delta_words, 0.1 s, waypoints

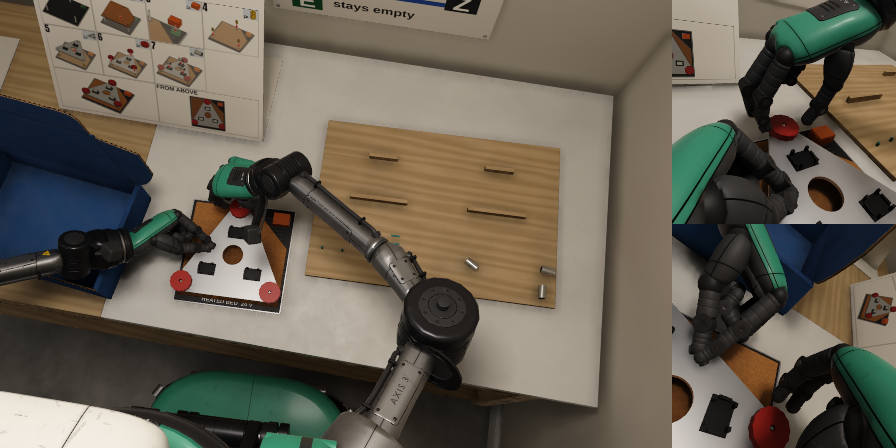R -180 1089 386, 1 100 0, -94 1 33, 41, tips 15 18 124, 24 75 126, 6 75 126, -10 41 66, -21 39 60. L -241 1103 308, 74 61 -28, -35 1 -93, 0, tips 16 -50 122, 17 -56 127, 6 -45 63, -10 -43 56, -22 -42 51. Base. Camera 1146, 0 95 31, 100 0 0

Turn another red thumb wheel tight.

R left 1 down 5 away 1 ccw 23 tipleft 1 open 1t500500500i500500500r500500499l500500500 L left 2 down 12 near 2 tipleft 1t505466478i509547469m500500500r500500500l500500500 B500500500
